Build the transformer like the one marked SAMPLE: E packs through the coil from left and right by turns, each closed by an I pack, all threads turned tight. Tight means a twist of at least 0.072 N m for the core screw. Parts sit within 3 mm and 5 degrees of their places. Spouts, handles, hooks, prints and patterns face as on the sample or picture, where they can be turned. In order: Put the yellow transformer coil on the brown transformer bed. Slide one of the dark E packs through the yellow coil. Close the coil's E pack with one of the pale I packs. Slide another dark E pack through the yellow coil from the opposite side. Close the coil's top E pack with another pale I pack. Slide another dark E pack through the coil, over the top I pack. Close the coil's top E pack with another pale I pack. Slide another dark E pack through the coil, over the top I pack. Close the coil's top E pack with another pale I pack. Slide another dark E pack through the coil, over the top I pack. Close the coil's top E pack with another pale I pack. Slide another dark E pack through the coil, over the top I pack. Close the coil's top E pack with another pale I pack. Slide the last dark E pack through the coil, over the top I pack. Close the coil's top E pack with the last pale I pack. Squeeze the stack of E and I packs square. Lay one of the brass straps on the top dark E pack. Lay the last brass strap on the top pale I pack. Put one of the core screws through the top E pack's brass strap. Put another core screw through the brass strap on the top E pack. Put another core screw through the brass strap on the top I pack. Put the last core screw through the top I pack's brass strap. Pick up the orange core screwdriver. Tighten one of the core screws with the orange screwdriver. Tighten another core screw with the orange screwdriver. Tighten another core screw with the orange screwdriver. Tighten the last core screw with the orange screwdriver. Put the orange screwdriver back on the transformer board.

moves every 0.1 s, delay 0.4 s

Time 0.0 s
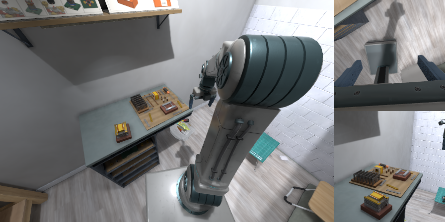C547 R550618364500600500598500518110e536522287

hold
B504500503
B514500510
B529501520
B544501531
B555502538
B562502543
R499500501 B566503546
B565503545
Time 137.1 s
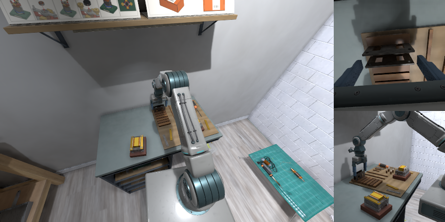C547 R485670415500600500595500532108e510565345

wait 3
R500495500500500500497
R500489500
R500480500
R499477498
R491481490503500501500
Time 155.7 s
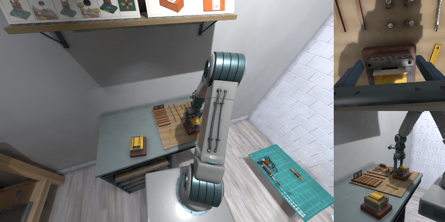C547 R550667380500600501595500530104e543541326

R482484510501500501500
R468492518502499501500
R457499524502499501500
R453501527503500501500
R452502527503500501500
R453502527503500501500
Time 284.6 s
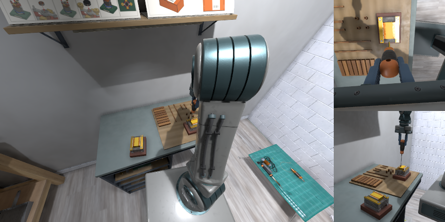C547 R544618367499600501538501408031e525523291

R500500500500449500500
R500500500500447500500
R500500500500447500500
R500500500500446500500
R500500500500446500500
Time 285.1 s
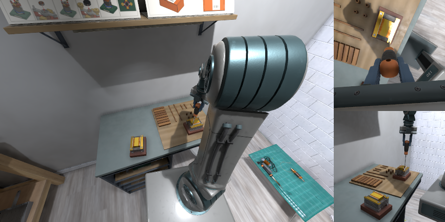C547 R546619361499600500576501435031e529521284

R500499500500447499500
R500499500500447499500
R500500500500447500500
R500500500500446500500
R501500500500446500500
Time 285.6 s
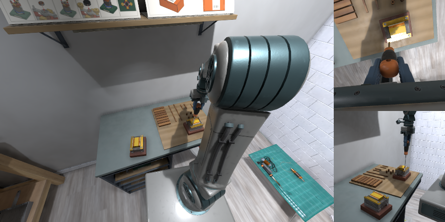C547 R546619361499600500595501531031e530521285

R500499500500446500500
R500500500500447500500
R500500500500447500500
R500500500500447500500
R500499500500446500500
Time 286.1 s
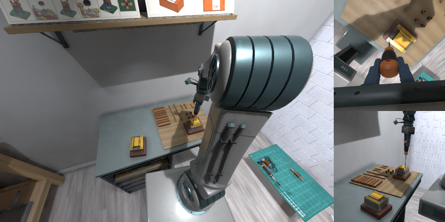C547 R546619361499600499540501592031e531521285

R500499500500446500500
R500500500500446500500
R500500500500450500500
R500500500500467500500
hold
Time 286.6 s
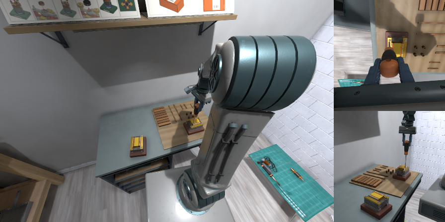C547 R546619361500600499443501582031e532521284

hold
hold
R499503499
R498505499501500500500
R498504499
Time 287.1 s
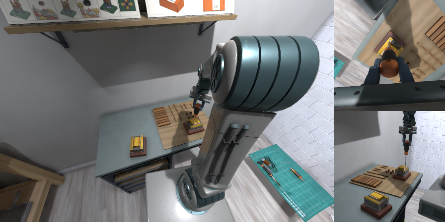C547 R546619361500600500411500546031e532521284

hold
hold
R500500500
hold
hold
R499501499
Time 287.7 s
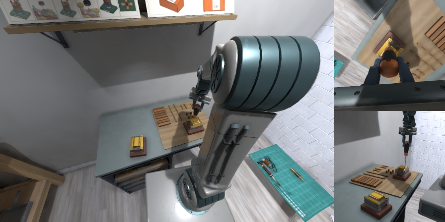C547 R545620361500600500411500546031e532521284

R499503499
R499504499e495500503
R500505500e495501504
R499505501
R500504500
hold
R500504500
hold
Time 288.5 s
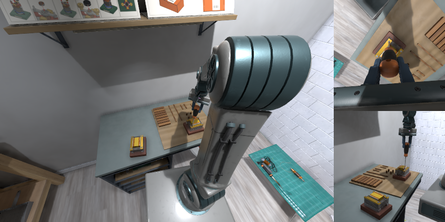C547 R545622361500600501411500546031e531521285

hold
R500504500499522500500
R500504500499544501500
R500504500500557501500
R500504500500558501500
R499504500499558501500
R499504500499558501500
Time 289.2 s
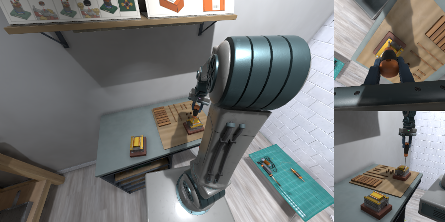C547 R545622361500600501416500554031e530521285

R499504500499559501500
R499504499500559501500
R499504500499558501500
R499504500499558501500
R499504500499559502500
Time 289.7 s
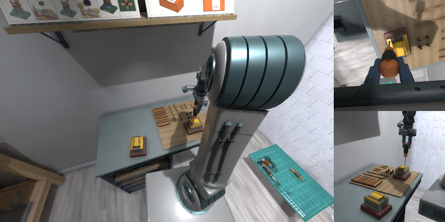C547 R545622361500600500499500600031e530522286

R499504499500559502500
R499504499500559502500
R499504499500558502500
R499504500500558502500
R499504500500558502500e494501503
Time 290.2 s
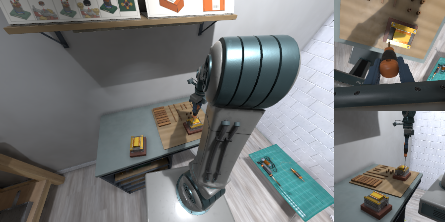C547 R545622361500600500584500555031e529522286

R499504500500559502500e493501503
R498504500501559501500e494500502
R499504500501558501500e496500501
R499504500501558502500
R499504500501559502500
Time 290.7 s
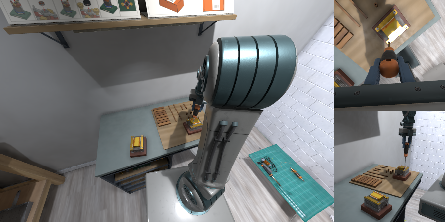C547 R545622361500600500591500459031e528522286

R499504500501559501500
R499504500501558501500
R499504500501558501500
R499505500501558501500
R499505500501555501500
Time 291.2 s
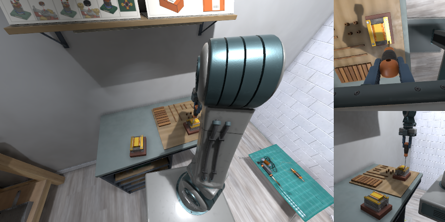C547 R545622361500600500514500401031e525522287

R499504500501536500500
R499504500501516500500
R500504500
hold
hold
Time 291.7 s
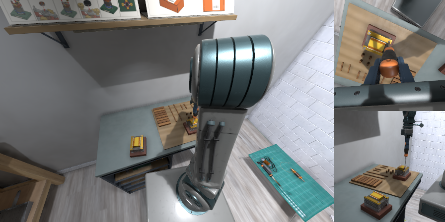C547 R545622361500600500425500434031e523522287

R500501501500500500500
R500497501500496500500
R500497501500478500500
R500498500500458500500
R501500500500446500500
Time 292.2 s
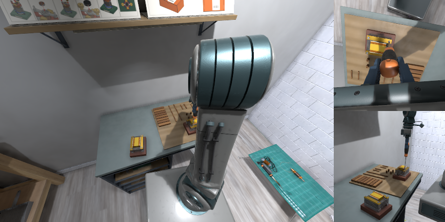C547 R545622361500600501417500445031e523522286

R501500500500443500500
R500500501500443500500
R500500500499443500500
R500500501499443499500
R500500501500443499500
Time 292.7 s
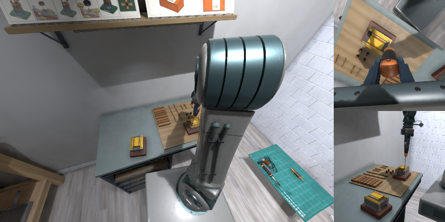C547 R545622361500600501452501412031e525522285

R500500500500443500500
R500500499500443500500e500500500
R500500500500443500500
R499500500500443499500
R500500500500443499500
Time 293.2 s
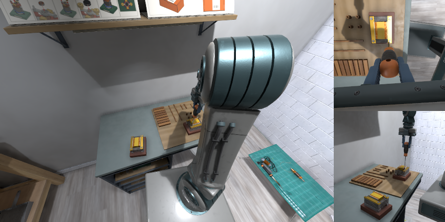C547 R545622361499600501547501412031e527522286

R500500500499443500500
R500499500499443500500
R500500500500443500500
R500500500500442500500
R500500499500442499500
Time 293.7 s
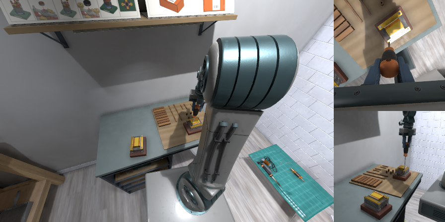C547 R545622361499600501600501491031e528522285

R499500500500443499500
R500500499500443500500
R500500499500443500500
R500500500500443500500
R500500500500443499500
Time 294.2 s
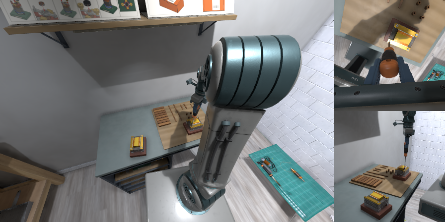C547 R545622361499600500561501579031e529522286

R501500500500446499500
R501502500500465500500
R501504500500489500500
R500504500500519500500
R499503499500542500500e494501503
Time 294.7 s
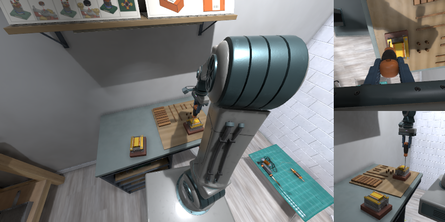C547 R545622361500600500468500595031e530521285

R499503500499555501500
R499503500499558501500
R499503500499559501500
R500503499500559501500
R499503500500558501500
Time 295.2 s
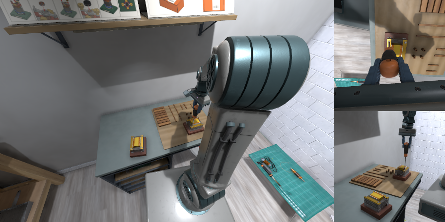C547 R545622361500600501464499593031e530521285

R499503500499558501500
R499503500499558502500
R499503500500559502500
R499503499500559502500
R499502500500558502500
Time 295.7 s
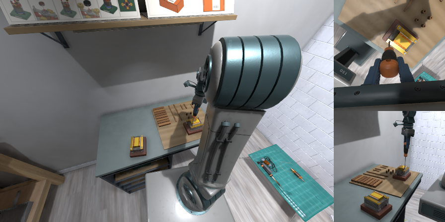C547 R545622361500600501558499581031e529522286

R499502500500558502500
R499502500500558502500
R499502500501558502500
R499502500501558501500
R499502500501558501500e493501501
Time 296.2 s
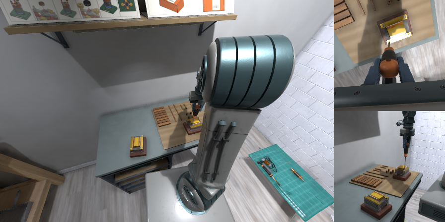C547 R545622361500600500600500495031e528522286

R499502500501558502500
R499502500501558501500
R499502500501559501500
R499502500501559501500
R499502500501558501500
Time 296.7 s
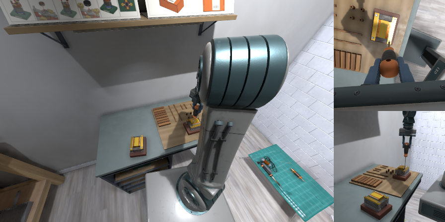C547 R545623361500600500542500409031e525522287

R499502500501558501500e488502502
R499502500501554501500
R499502500501536500500
R500502500501516500500
hold
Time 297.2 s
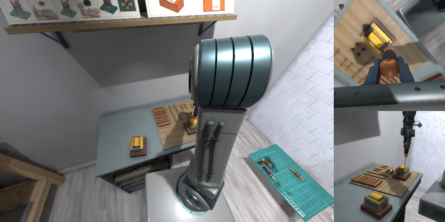C547 R545623361500600500446500416031e521522287

hold
hold
R500500501
R500497501500497500500
R500497501500478500500
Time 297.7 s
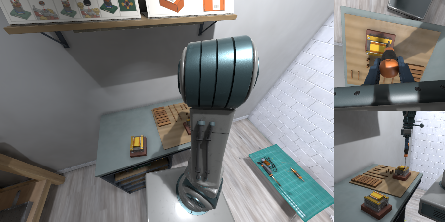C547 R545623360500600501417500445031e519523287

R500499500500457500500
R501500500500445500500
R501500501500444500500
R500499501500443500500
R499500501500443500500
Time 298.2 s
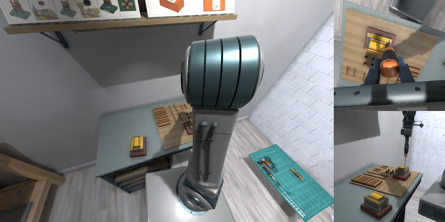C547 R545622361500600501429501430031e520523287

R499500500500443500500
R499500500500443500500
R499500500500443500500
R499500500499443500500
R499500500499443500500
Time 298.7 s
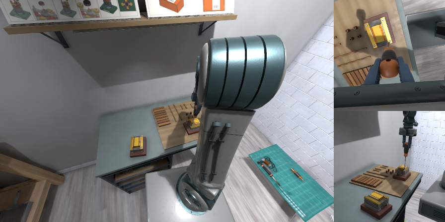C547 R545622361500600501529501404031e526522286

R500500500499443500500
R500500499499443501500
R499501499499443500500
R499501499499443500500
R499500499499443500500
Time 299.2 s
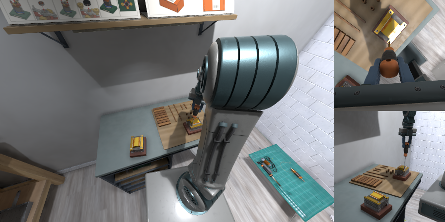C547 R545622361500600501593501462031e528522285

R499500499498443500500e497501504
R499500499498442500500
R499500500499442500500
R500500500500443500500
R501500499501443500500
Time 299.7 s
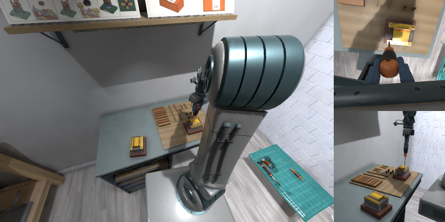C547 R545622361499600501576500565031e529522285

R500500499501443499500
R501500500500443499500
R501501500500446499500
R501503500500465500500
R500505500500489500500
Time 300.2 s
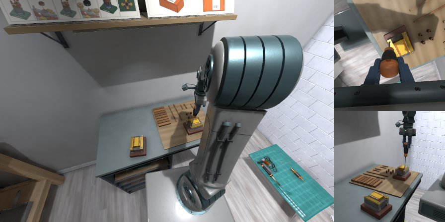C547 R545622361499600500487500599031e530521285

R499504500499520500500
R499503500499542500500
R499503500499555501500
R500503499500558501500
R500503500500559501500
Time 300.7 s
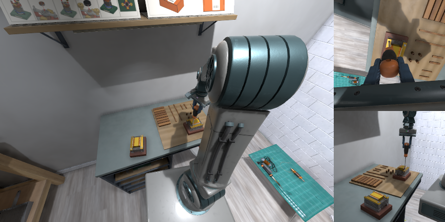C547 R545622361500600501443499582031e530522286

R499503500499558501500
R499503500499558501500e493501505
R499503500499558501500
R499503499500559501500
R499503499500559502500
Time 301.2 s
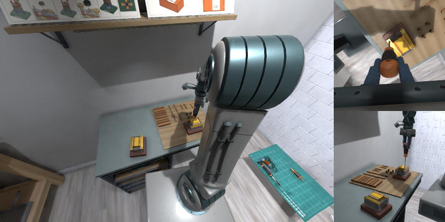C547 R545622361500600501541499591031e529522286

R499503499500559502500
R499503500500558502500
R499503500500558502500
R499503500500558502500
R499503500500559502500e492501503
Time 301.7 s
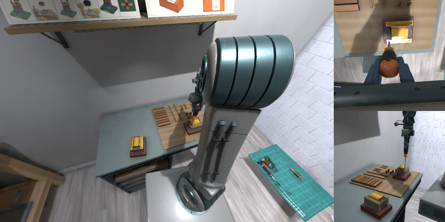C547 R545623361500600501597500525031e528522286

R499503500501559501500
R498503500501558501500
R499503500501558501500
R500503500501558502500
R499503500501559501500
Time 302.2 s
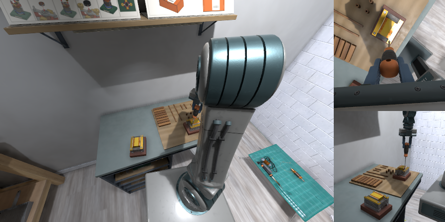C547 R545623361500600500573501432031e526522287

R499503500501559501500e488502502
R499503500501558501500
R499504500501558501500
R499504500501555500500
R499504500501537500500
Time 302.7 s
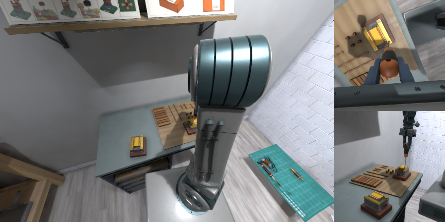C547 R545623361500600500483500401031e523522287

hold
hold
hold
R500500500
R500497500500497500500
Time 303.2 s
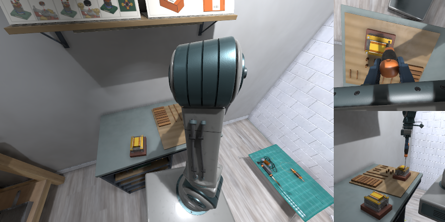C547 R545623361500600501417500444031e516524288

R500497501500479500500
R500498501500458500500
R500500501500446500500
R501500500500443500500
R500500500500443500500
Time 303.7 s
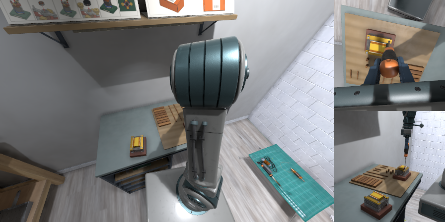C547 R545622360500600501419500441031e516523288

R500500501500443500500
R500500501500443500500
R499500501500443500500
R499500500500443500500
R499500500500443500500
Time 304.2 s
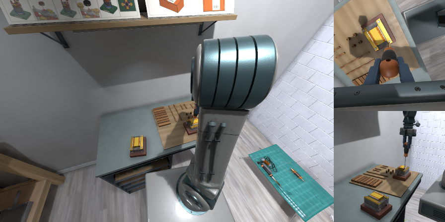C547 R545622361499600501499501400031e523522286

R499500500499443500500
R499500500499443500500e499501502
R499500499499443500500
R499500499499443500500
R500500499499443500500
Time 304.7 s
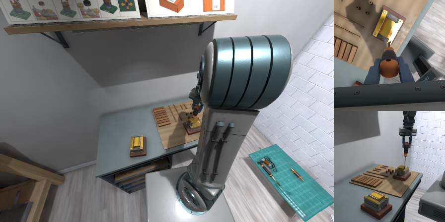C547 R545622361499600501583501445031e527522286

R500500499498443500500
R499500499498443500500
R499500500499443500500
R500500499500443500500
R500500499500443500500
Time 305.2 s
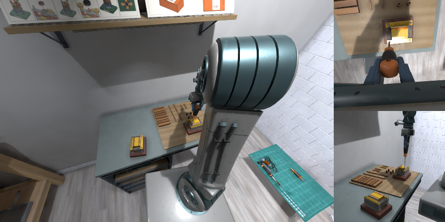C547 R545622361499600501592500539031e528522285

R500500499500442500500
R500500500500442500500
R501500500500443500500
R501501500500447499500
R500503500500465499500
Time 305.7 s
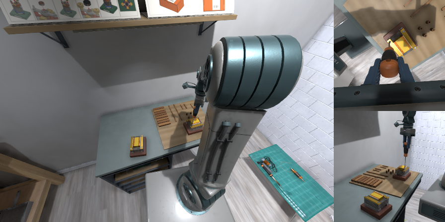C547 R544622361499600500517500599031e529522286

R500505499500489500500
R500504499500519500500
R500503500499542501500e494501504
R499503500499555501500
R499503500499558501500
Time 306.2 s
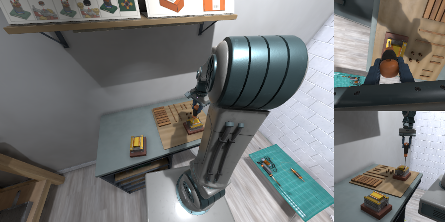C547 R545622361500600501441500581031e530522285

R499503499500559501500
R500503500499559501500
R499503500499558501500
R499503500499558501500
R499503499500558501500
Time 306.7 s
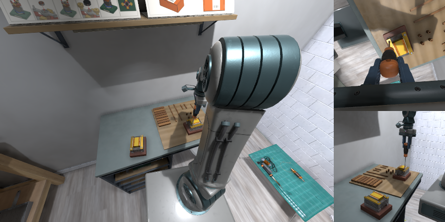C547 R545622361500600501523499597031e529522286

R499503499500559502500
R499503500500559502500e492501504
R499503500500559502500
R499503500500558501500
R499503500500558502500
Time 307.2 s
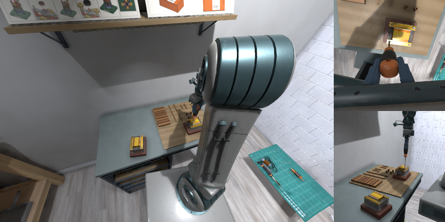C547 R545623361500600501590500544031e528522286

R499503500501558502500
R499503500501558501500
R499503500501559501500
R499503500501559502500
R499503500501559502500e488502503
